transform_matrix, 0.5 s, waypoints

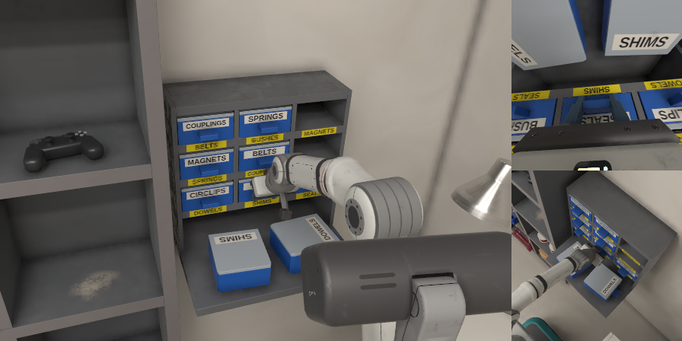R 699 -3 161, 66 0 -75, 0 100 1, 44. Base. Camera -283 381 868, 81 -29 -51, -32 -95 3
matrix: -0.753 0.002 0.658 0.699 0.006 1.000 0.004 -0.003 -0.658 0.007 -0.753 0.161; gripper: 0.044
base: 0.000 0.000 0.000

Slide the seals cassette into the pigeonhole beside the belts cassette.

matrix: -0.750 0.003 0.662 0.702 0.005 1.000 0.002 -0.003 -0.662 0.005 -0.750 0.162; gripper: 0.063
